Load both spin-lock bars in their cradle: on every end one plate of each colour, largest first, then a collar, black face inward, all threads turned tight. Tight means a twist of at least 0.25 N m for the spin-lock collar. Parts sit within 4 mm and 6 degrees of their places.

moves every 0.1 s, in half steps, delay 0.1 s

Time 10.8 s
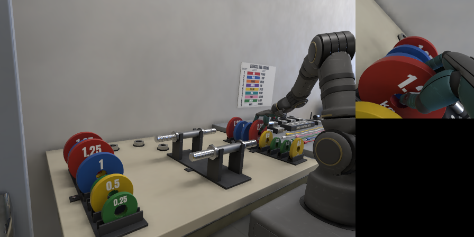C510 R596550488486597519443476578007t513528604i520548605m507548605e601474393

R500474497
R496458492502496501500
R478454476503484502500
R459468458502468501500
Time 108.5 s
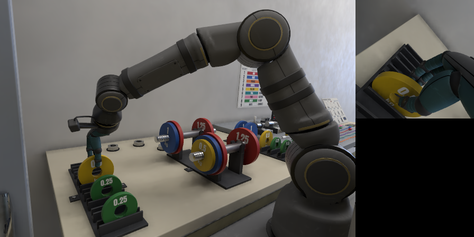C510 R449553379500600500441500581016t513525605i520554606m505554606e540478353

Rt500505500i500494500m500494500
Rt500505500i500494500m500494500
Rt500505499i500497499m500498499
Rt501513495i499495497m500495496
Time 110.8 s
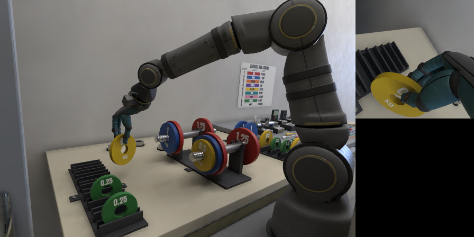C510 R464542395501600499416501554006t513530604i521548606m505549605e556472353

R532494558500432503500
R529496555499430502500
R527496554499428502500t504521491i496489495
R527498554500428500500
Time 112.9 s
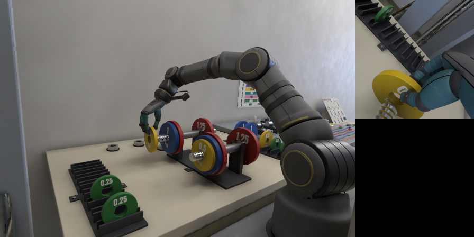C510 R479542423499600499423499436006t514530604i519549605m507548605e552489386

R518496513
R516496509500498500500
R519496511
R522496514
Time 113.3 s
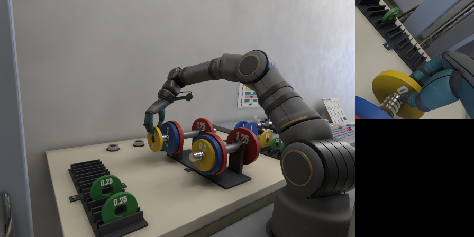C510 R482542425499600499425498434006t514530604i519549605m507548605e552490388

R521496515
R515496511
hold
hold
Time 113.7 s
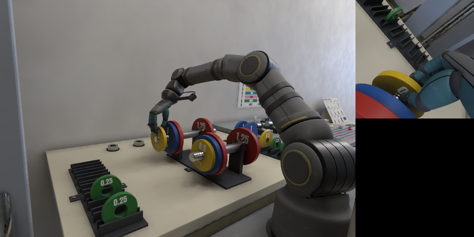C510 R485542428499600499425498433006t514530604i519549605m507548605e554490388

hold
hold
hold
R501496498
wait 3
R500498500t500511496i500494498m499495498
Rt501500500i500499500m500499500
Rt500499500i500501500m500501500
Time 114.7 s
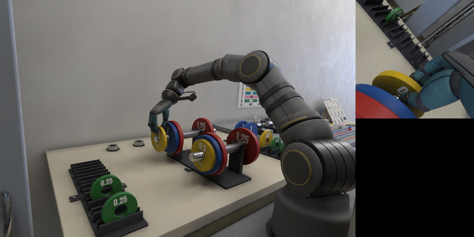C510 R485542427499600499425498433006t514530604i519549605m507548605e554490388

Rt500499500i499502500m500502500
Rt500499500i499503500m500502500
Rt500498500i500503500m500503500
Rt500497500i500503500m500504500
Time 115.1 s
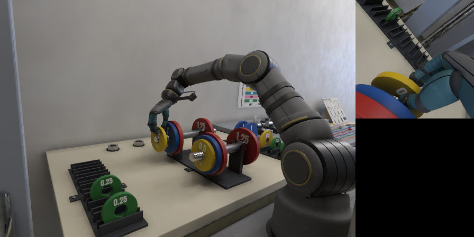C510 R485542427499600499425498433011t514527605i519551606m507550606e554490388

hold
hold
Rt499500500i501501500m499501500
R500486500
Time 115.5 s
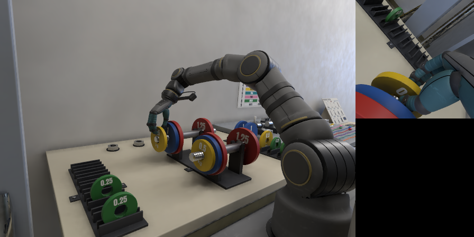C510 R485542427499600499425498433017t514524605i519554606m507554606e554490388

R500460500
R495448496504512495500t500498500i501502500m499502500
R487458491509536487500
R480478483516558482500t500496500i500503500m500503500
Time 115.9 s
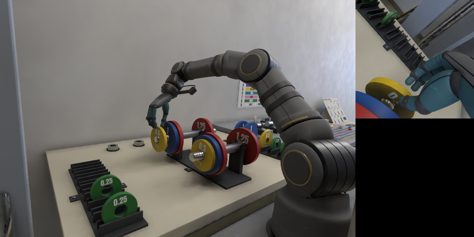C510 R485536427501600500423500437018t513524605i520555606m505555606e553489387

R474492481519570477500
R474502481520574475500t500496500i500504500m500504500
R476508485522576474500
R481514489522578474500
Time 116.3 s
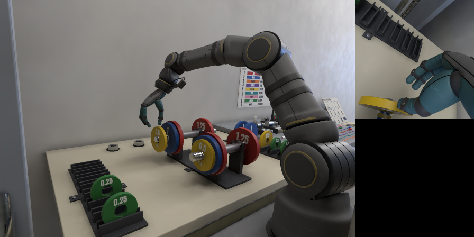C510 R481535424517598507405519476026t513520605i520558606m505558606e553481376

R486520492522578474500
R490526497522576474500i500501500
R496532502522576474500
R501536506522574474500t500499500
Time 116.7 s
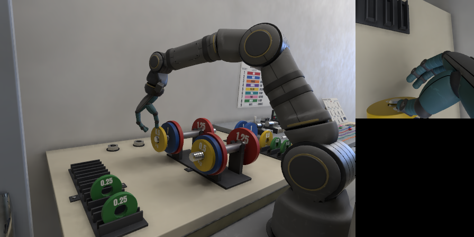C510 R479539423538592507410535526029t513519605i520560606m505560606e548479369

R503536507519568477500
R507534510516552482500
R515534513
R526528519504510495500
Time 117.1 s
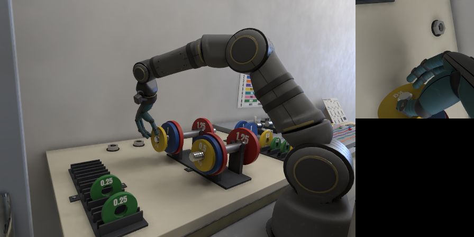C510 R480545424551586499432541561029t513518605i520560606m505560606e540482367

R532514523
R534504525
R534500525m500501500
R529500521
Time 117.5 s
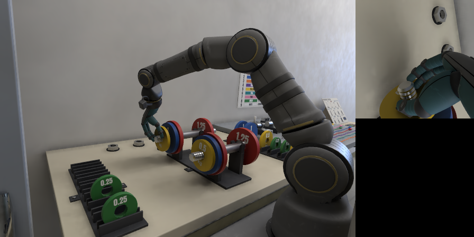C510 R485548427552586499434541563030t513518605i520561606m505560606e541482367

hold
hold
hold
R491478491t499500499i500498499
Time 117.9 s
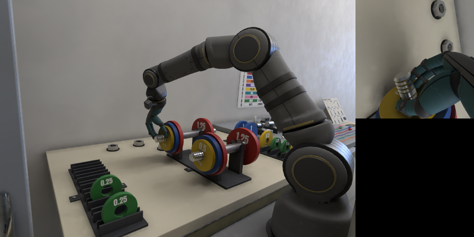C510 R488548429552586499434541563030t514518605i520561606m505561606e543481368

R479462478500502503500t499502500m500497500
R473458441498504513500t500508499i499495499m500496499
R475472405495508524500t501513497i499492499m500494498
R479488379493510534500t500508498i499495499m500497498
